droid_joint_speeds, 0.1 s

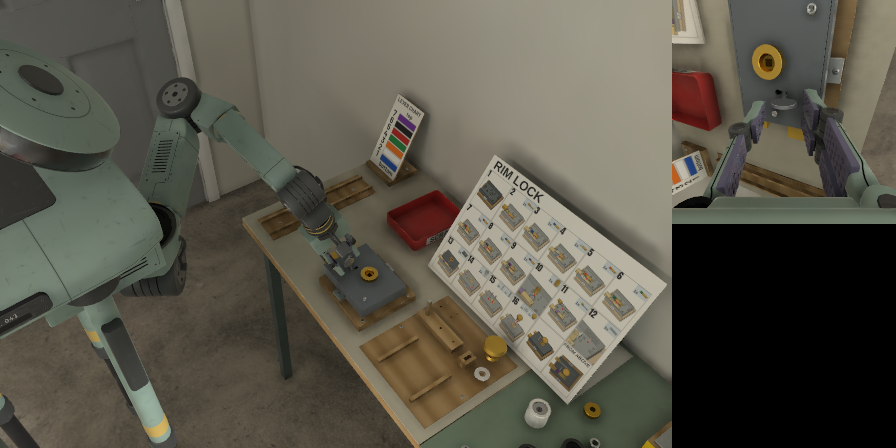R joints -51 109 75 140 89 82 4, 587 -131 92, 37 -6 -93, -92 10 -38, 38. Torso joints 546. Base. Camera 21 -814 1106, 43 55 -72, 77 -63 -1

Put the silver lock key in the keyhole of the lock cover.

[0.00, -0.01, 0.05, 0.00, 0.05, -0.02, 0.00, 0.68, 0.000, 0.000, 0.000, 0.00]
